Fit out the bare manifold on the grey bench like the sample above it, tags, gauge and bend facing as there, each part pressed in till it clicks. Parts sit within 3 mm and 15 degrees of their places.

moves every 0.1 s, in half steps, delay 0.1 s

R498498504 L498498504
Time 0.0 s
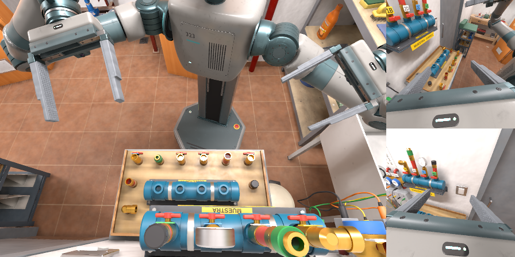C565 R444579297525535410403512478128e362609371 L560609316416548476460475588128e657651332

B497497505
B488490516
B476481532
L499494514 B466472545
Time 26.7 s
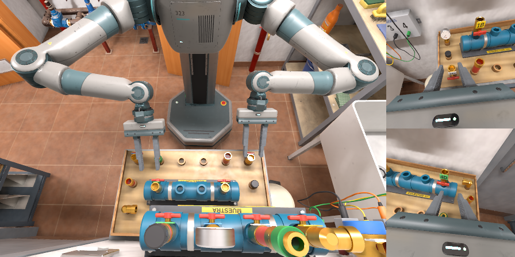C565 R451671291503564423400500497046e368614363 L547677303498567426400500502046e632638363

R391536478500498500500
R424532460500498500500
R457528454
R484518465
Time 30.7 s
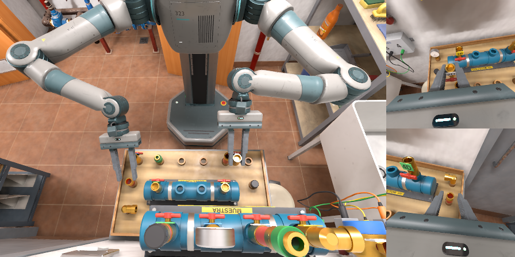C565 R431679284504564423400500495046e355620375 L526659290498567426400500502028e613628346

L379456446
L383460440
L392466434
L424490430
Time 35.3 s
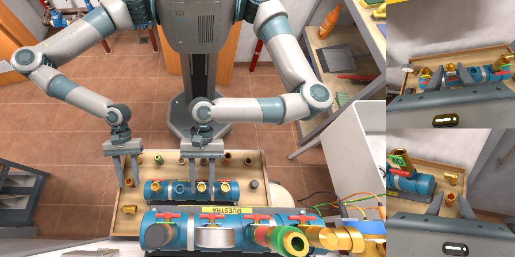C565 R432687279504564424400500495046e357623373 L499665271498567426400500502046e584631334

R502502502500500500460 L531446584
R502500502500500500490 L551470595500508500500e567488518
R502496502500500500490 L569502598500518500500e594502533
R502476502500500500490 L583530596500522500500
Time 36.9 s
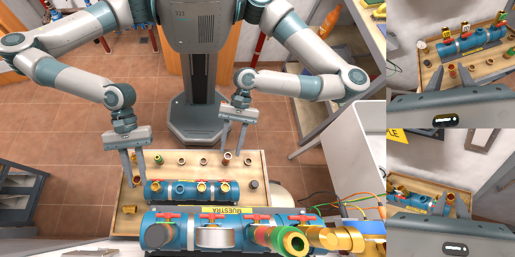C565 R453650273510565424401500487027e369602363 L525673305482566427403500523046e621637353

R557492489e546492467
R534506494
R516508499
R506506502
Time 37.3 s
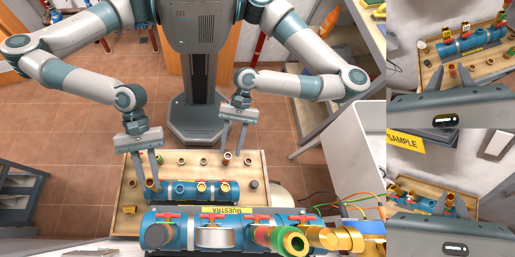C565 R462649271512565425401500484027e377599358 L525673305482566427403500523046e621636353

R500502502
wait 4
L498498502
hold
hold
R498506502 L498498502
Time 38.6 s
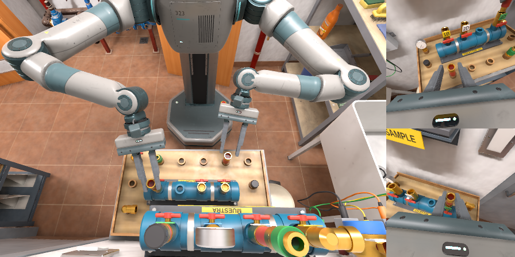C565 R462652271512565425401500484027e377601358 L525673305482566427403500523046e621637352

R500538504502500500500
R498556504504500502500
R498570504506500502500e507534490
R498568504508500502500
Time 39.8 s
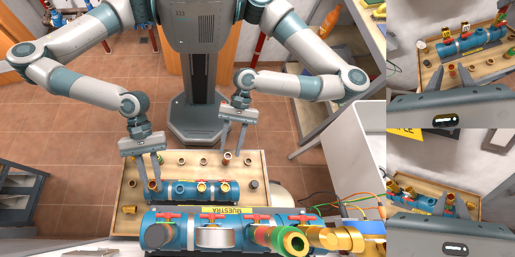C565 R462656271513564424401500484027e376605357 L525673304482566427403500523046e621637352

hold
R498498504502500500519 L495512490
L491526480
R500500504 L489540475
R500496504 L491546476e492524500
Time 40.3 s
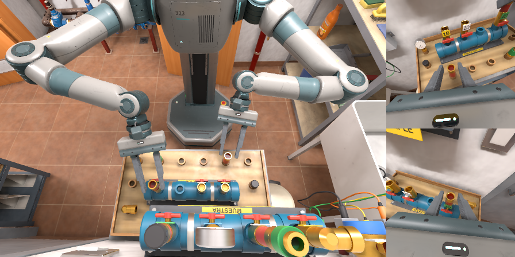C565 R462656271513564424401500484046e376605357 L524675303483566427403500523046e620638352

R499478520e500482504 L495538484
R494456540e491466515 L498522492500500500460
R490450569 L500508498500500500460
R483464593 L500502502500500500460
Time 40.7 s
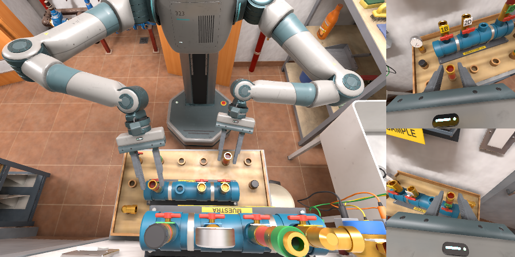C565 R462652274513564424401500484046e375603358 L523681300483567428403500523031e619641352

R482506603 L500500502500500500490
R482550603502500502503e467526522 L498496502500500500490
R481584599e473544515 L498476502500500500490
R483600593e477558511 L498452500
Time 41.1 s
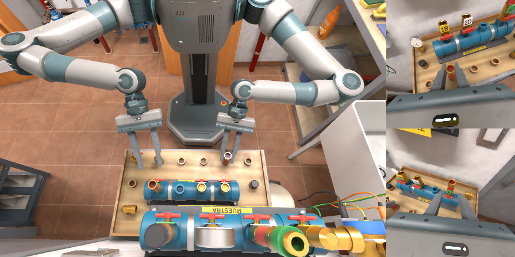C565 R459653290513564425401500484049e370601363 L523681300483567428403500523026e619641352

R485604591502502500500e476566509 L492418494
R484602583e484572507 L479394485
R489590563e486564505 L460384470500502498500
R492572540e494554502 L443384455
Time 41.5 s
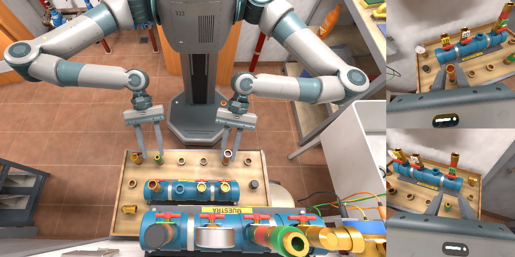C565 R456670303512565425401500485049e366611365 L521669298482567428403500523026e618635350

R497546520e496534500 L429392444498504500500
R499524510 L420398436
L418400432498504502500
L420406426498506500500
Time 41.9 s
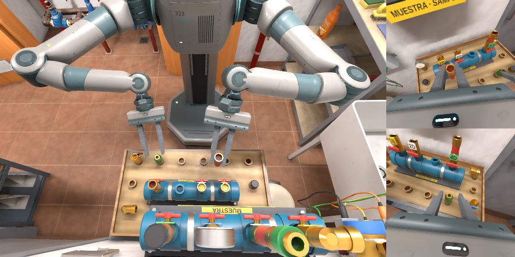C565 R456678307512565425401500485049e365618365 L510652289482567428403500525026e608624343

L429420416
L441440411
L464474424
L481506445498502502500e475506491
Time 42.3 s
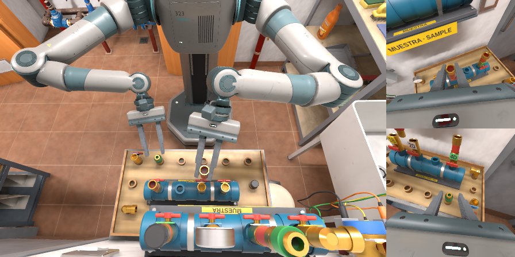C565 R455678307512565425401500485049e365618365 L499640275480567428404501527026e595616337

L494520470
L501518488
L504510498
hold
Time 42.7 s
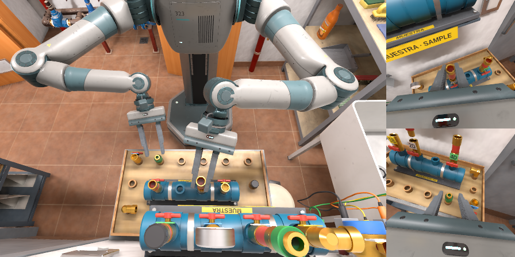C565 R456678307512565425401500485049e365618365 L498643270479566428404500528026e592617336

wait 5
R502498502
hold
L502498502
hold
hold
L502504502
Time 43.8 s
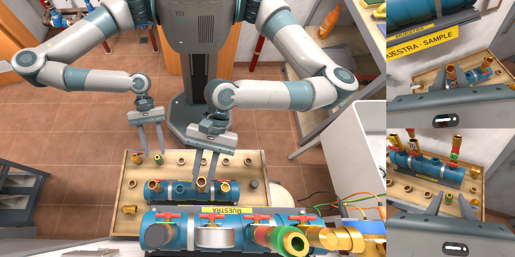C565 R456678307512565425401500485049e365618365 L498643270479566428404500528026e593617336

L502512502
L502520504
L502524504
L502530504502500500500
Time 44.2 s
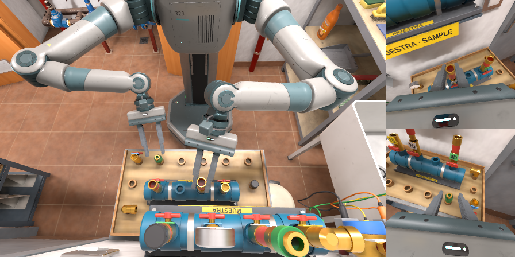C565 R456678307512565425401500485049e365618365 L498645270479566428404500528026e593619336

L500538504
R502498502 L502556502504500498500
L502568502506500498500
L502568502
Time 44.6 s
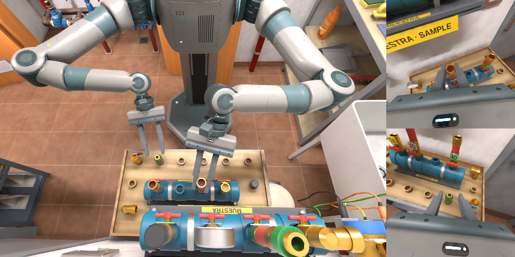C565 R456677307512565425401500485049e365618365 L498649270479566428404500528026e593621336

L502556502
L502534502508500498500
L502510500506500498500
L502500502504500498500e496486498
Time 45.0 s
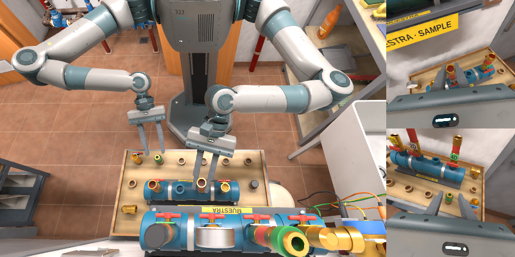C565 R456678307512565425401500485049e365618365 L498649270479565427404500528026e593623336

L502496502
hold
hold
hold
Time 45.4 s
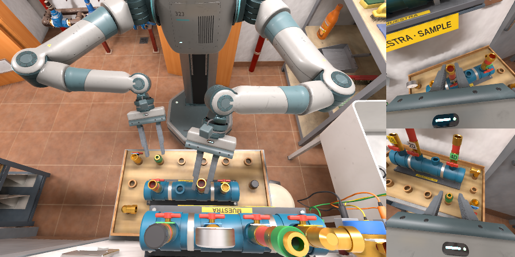C565 R456678307512565425401500485049e365618365 L498649270479566428404499528026e593621336

hold
hold
R506518494 L502496504500500498520
R509538483 L502498504
R511554477e513536487
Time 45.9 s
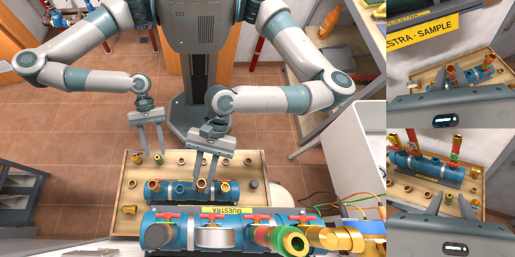C565 R456679306512565425401500485049e365618365 L498649270479566428404500528041e593621336

R509558477e515534487 L502496504
R505544484500498500500e510524493 L505478518
R504526492500498500460e504518498 L514456535
R502508498500500500460 L537448554
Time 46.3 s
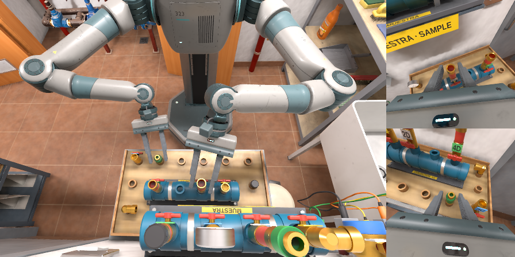C565 R457687302512565425401500484049e367623363 L498648271479566428404500528046e594620336

R500502502500500500460 L561458563
R500500502500500500490 L589496553500494502500
R502498502500500500490 L606536538498490502500
R502478502500500500490 L613568524498488500500
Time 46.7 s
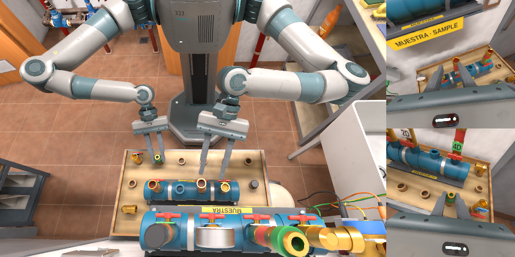C565 R457688302512565425401500484028e367624363 L508643279480566428404500527046e601617340

R502452502 L615580516498488500500
R510416495e506442494 L613586514498488500500e589554559
R522392491e517424487 L613588514498490500500e592550567
R543382480500498500500e539418474 L613588514496490500500
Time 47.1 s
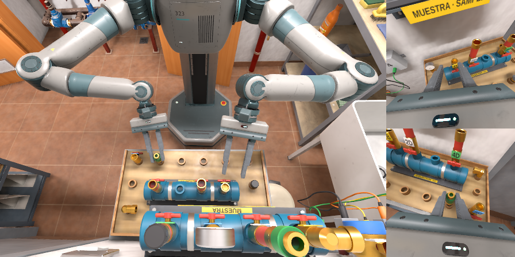C565 R458680302512565425401500484028e367621363 L526656282485565426402500520046e616625348

R563382471e552418465 L613590512496490500500
R578386462500496500500e570422458 L603592508498490500500
R588392457500496500500e578430456 L588594505498492500500
R592396455498494500500e582430460 L562584501
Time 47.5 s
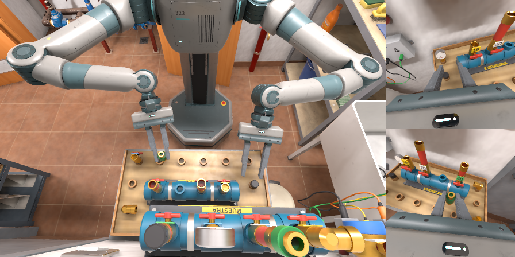C565 R468662297513566426401500483028e374608359 L543670283488564424401500515046e630633360

R594398453 L536572498
R594400453498494500500 L516546499
R594400453
R591400451500494498500
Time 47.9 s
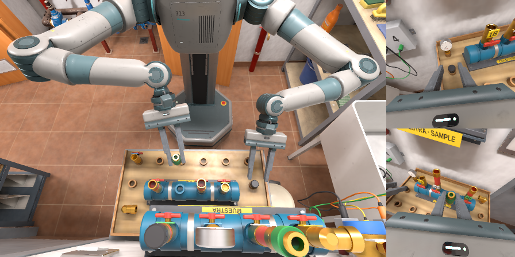C565 R482647289515566426402500480028e387596352 L550681283489563423401500514046e635639366

R589402447498494498500e585450477
R579414434498494498500 L498498502
R562434425
R538472432
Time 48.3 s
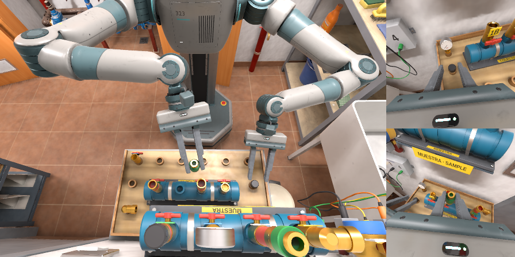C565 R497632279517566427403500477028e401588348 L550682283490563423401500513046e635639366

R517504449498498500500
R502520472
R497518488
hold
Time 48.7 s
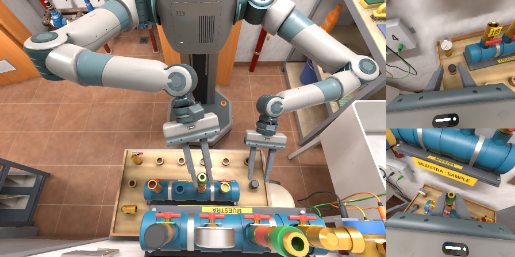C565 R500632271518565427403500476028e407589346 L550682282490563423401500513046e635639366

hold
hold
hold
hold
R498498504
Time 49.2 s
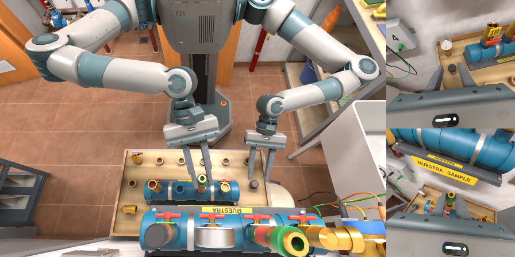C565 R500633271518565426403500476028e407590346 L550682283490563423401500513046e635639366

hold
L496498502
L494498502
hold
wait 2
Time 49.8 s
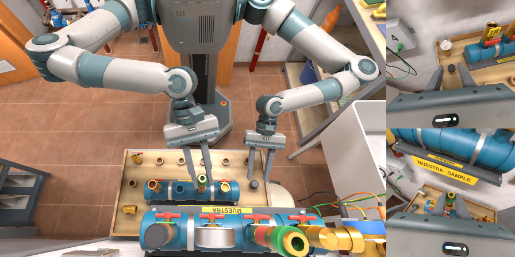C565 R500633271518565426403500476028e407590346 L549682283489563423401500513046e635640366

L498496502
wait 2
R496504502
R494512500
R494520500
R494524502
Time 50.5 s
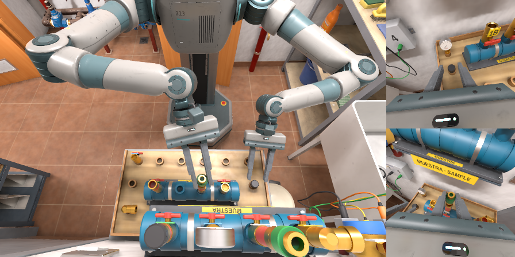C565 R500634271518565426403500476028e407590346 L549682283490563423401500513046e635639366

R496530504502500500500
R498538504e502518494 L498498502
R498556504506500502500
R498568504508500502500
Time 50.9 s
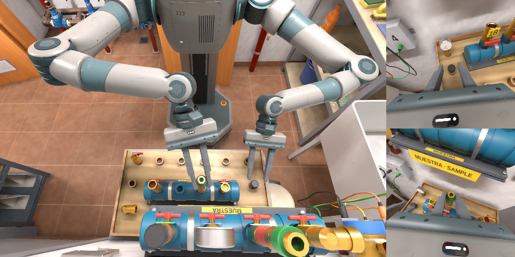C565 R500638271518565426403500476028e406593345 L549682283490563423401500513046e635639366

R498568504
R496556502
R498534500508500502500
R498510500506500502500
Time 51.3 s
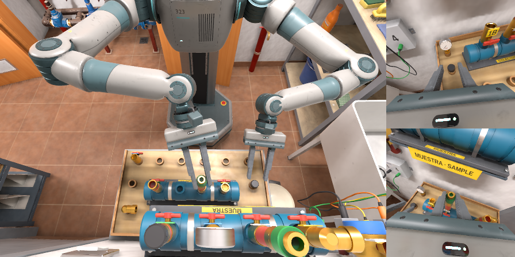C565 R500639271518564425403500476028e406594345 L549681283490563423401500513046e635639366

R498502500504500502500
R498496500
hold
R496496504500500500500
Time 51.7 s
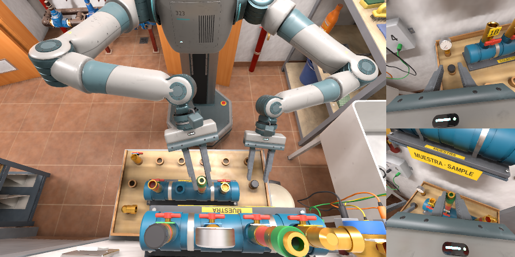C565 R500639271518565426403500476028e406594345 L549682282490563423401500513046e635640366

hold
hold
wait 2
R498496502500500500520 L496508492
R498498502 L493518480
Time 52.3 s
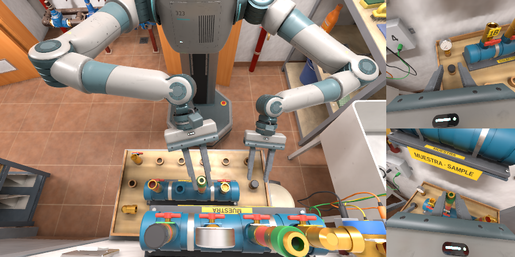C565 R500639271518565426403500476028e406594345 L549682282490563423401500513046e635639366

L493532474
R496496504 L493540474
R493478518 L495532482
R488454539e487466515 L496520492500500500460
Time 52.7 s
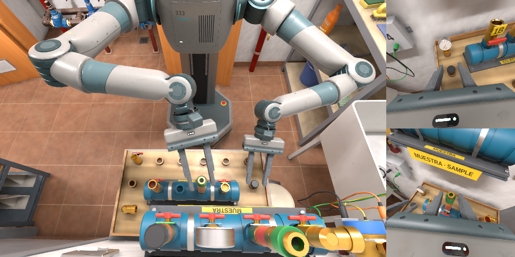C565 R500639271518565426403500476048e406594345 L548686279490563423401500513046e633642365

R469444560 L498506498500500500460
R450452575 L498500502500500500469
R424488574502506500500
R407524567502510500497 L498496502
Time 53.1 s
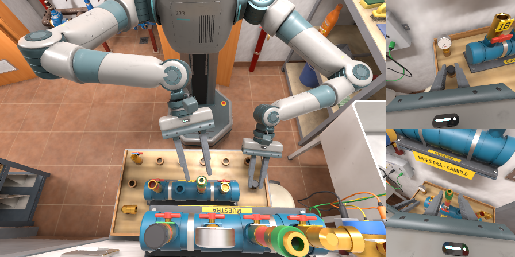C565 R496632278518565426403500476048e401588348 L548689278489563423401500513026e632643365

R397554558502512500500e420526530 L498476500
R395570552502512500500 L498450502
R395576550502512500500 L499418514e506456494
R395578550502512500500 L492400532e506448492
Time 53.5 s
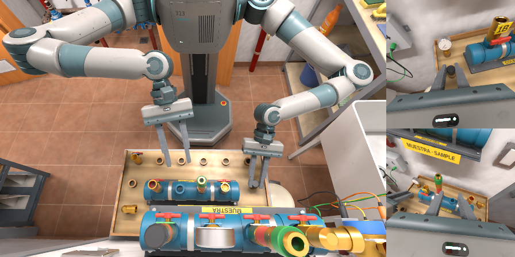C565 R482638287514565426402500481045e388591353 L548686277489563423401500513026e632642364

R395578550500512502500 L465404548498502500500e489454479
R395580550500512502500 L431420556500504500500
R396580548500512500500 L396434546500506500500
R394580546502512500500e423556552 L375440531
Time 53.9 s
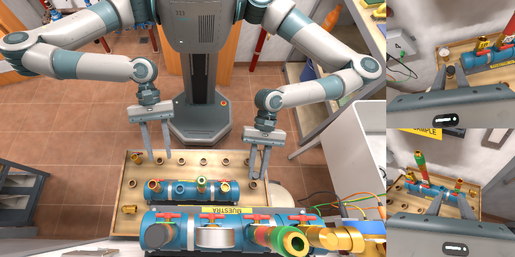C565 R465650295509565425401500488045e375599359 L544672283489563423401500514026e632635362

R394580546502512500500e423554558 L365440517500506498500
R396578548502512500500e427550562 L360438512
R400580547502512500500 L360436510500506500500
R406576541500512500500 L360436510e372466427
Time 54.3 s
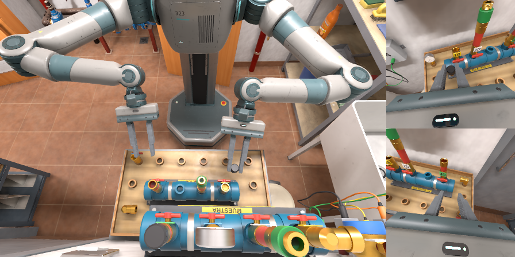C565 R448664302505566425400500494045e363608368 L524663287487563424401500517026e616632348

R426568530 L360438510498506500500e368460435
R447554517 L360440510498506500500e367458443
R470536508 L362440509498506500500e363462451
L362438507500506502500e366456459
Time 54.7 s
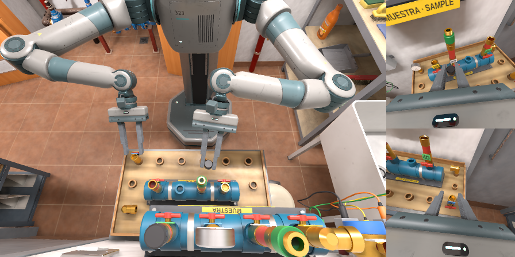C565 R435675307501566425400501499045e354615377 L501653288485563424402500520026e595625337

L364438507500506502500
L364436505498506502500
L366440495498506500500
L372444475498506500500
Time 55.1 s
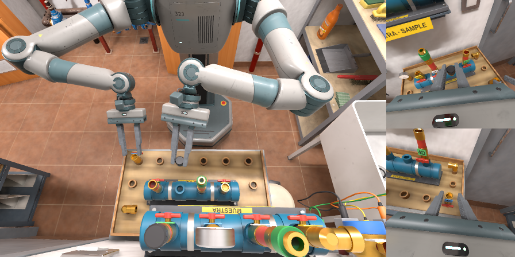C565 R433677307501566425400501499045e352617379 L479644288482564425403500523026e574618331

L403458441500508500500
L437476413
L471502413
L490520432
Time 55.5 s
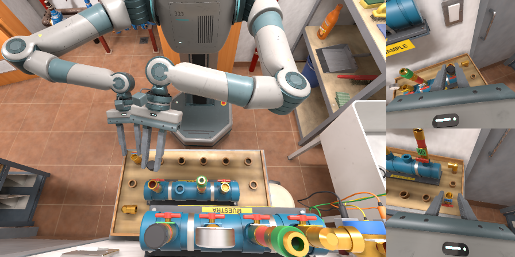C565 R433677307501566425400501499045e352617379 L462637281481564426403501526026e558613330

L500526460498502502500
L503520482
hold
hold
